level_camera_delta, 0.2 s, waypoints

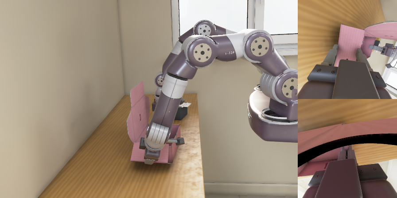R 39 485 1336, -2 100 2, 24 -1 97, 9. L -23 482 1053, -15 64 76, 16 -74 66, 60. Base. Camera 554, -1 25 97, 100 6 0

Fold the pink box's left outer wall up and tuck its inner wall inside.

R500501496498500499491 L508494524497501500499 B500500500
